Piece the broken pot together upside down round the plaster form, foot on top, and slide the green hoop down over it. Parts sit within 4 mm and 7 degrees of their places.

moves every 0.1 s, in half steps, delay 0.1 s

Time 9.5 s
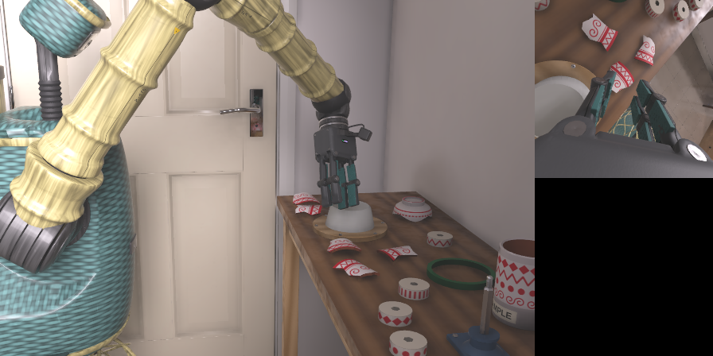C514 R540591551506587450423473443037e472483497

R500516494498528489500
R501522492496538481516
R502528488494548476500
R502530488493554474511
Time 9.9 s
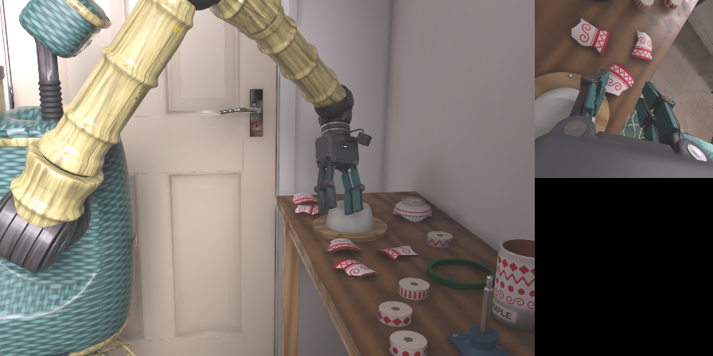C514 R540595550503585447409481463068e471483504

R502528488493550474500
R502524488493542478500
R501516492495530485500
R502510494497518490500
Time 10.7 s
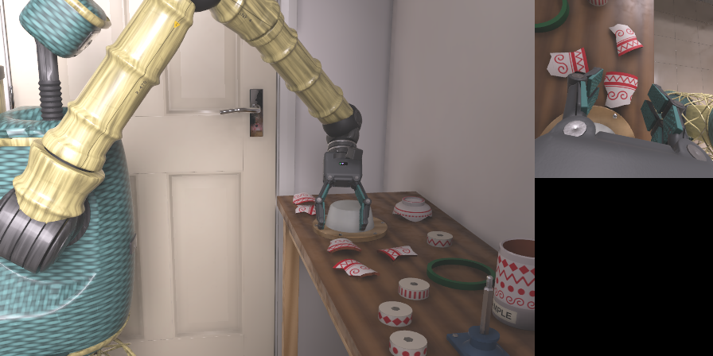C514 R541602547497582443400500505074e469483515

hold
R500510500498500499494
R501520498498500499489
R502526501
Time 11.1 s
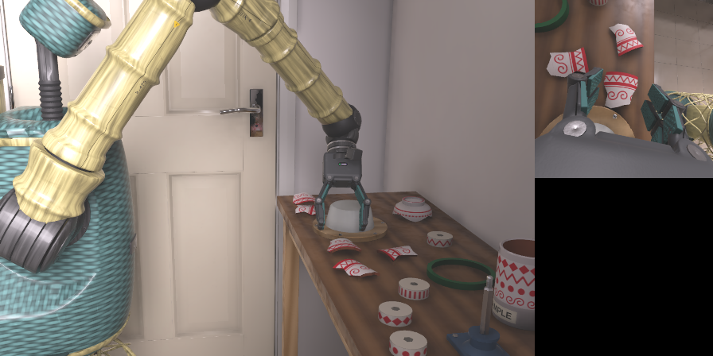C514 R541604546497582442400500505074e470484516

R500528500
R500524500
R500514500500500500466
R500506500
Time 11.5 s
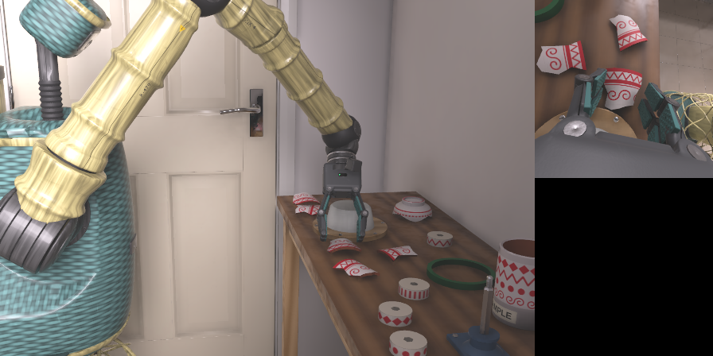C514 R541609546497581442400500505060e473486518

hold
hold
hold
R497496501502498501500
R497490501501496503500
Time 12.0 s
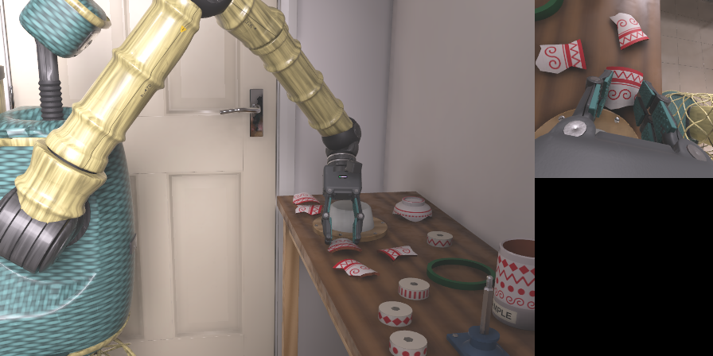C514 R541609546498582442400500505045e472486517

R499478504502488505500
R499468508503478510500
R495458513502462516500
R494452517502448522500
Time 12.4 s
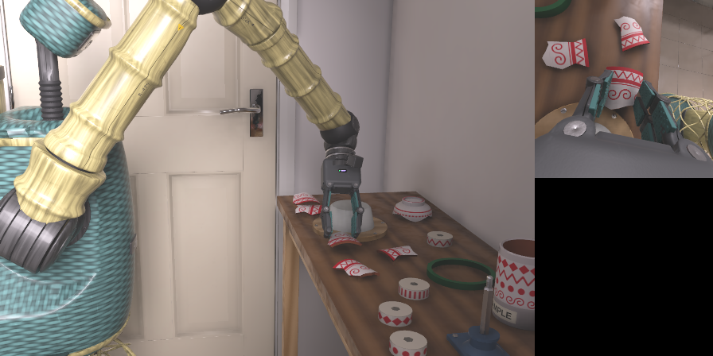C514 R541604548500583444400495492045e470483512

R492452521503438527500
R491454522502432529500
R491460524500430528500
R491462524498430527500
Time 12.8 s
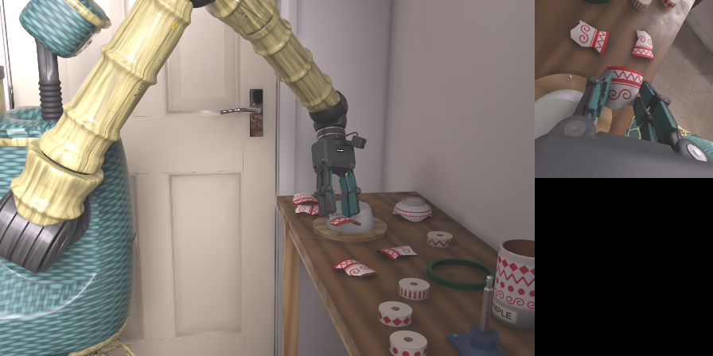C514 R539594552510584447418477447045e469482500

R491466524494430526500
R491470522493430525500
R491472524490428526500
R491476524489428524500
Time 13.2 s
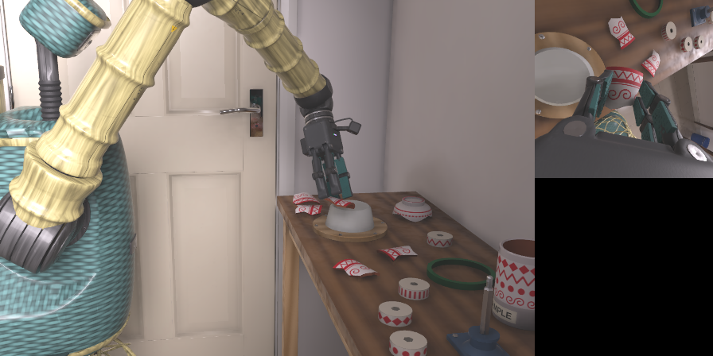C514 R537586557521585452463462416045e470483492

R491480522487428523500
R491482522483428521500
R493484525481428521500
R491488524479430520500
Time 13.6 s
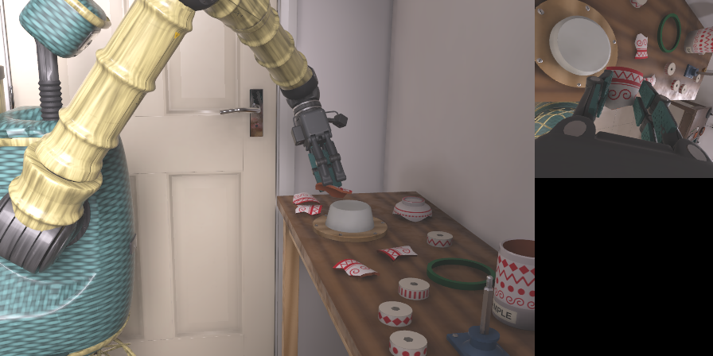C514 R535582562532584457518450415045e472484486

R491492522478430517500
R491494522476430517500
R491498524472430517500
R491502524471430514500
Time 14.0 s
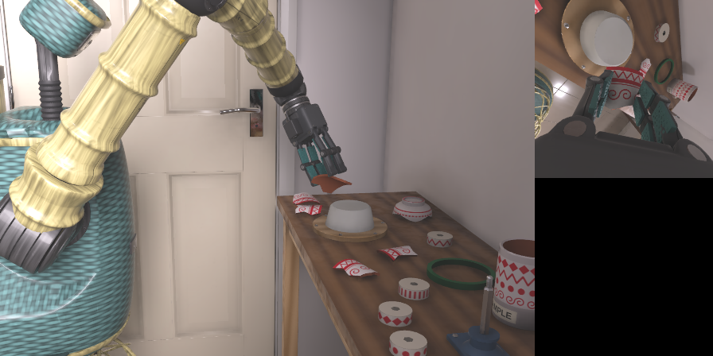C514 R533580567542582462563443447045e475486483

R491506524469432514500
R490508522467432513500
R491510524465434512500
R491514524463436512500
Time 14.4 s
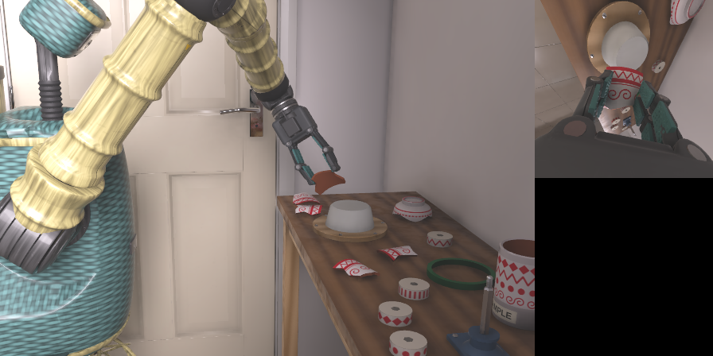C514 R531582572553579467583444500045e477488484

R491518524460434508500
R491520524458434508500
R491524522457436507500
R491526522457440507500
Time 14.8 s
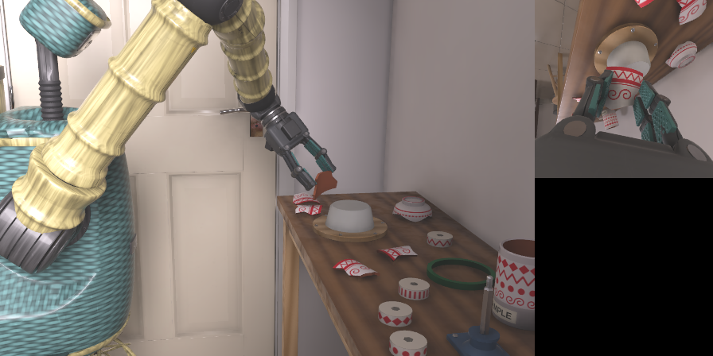C514 R529586578563573473573458555045e479489487

R492528521459448506500e511508521
R491526518464456503500e511508521
R495520513475468503500e507504516
R497510507487482501500
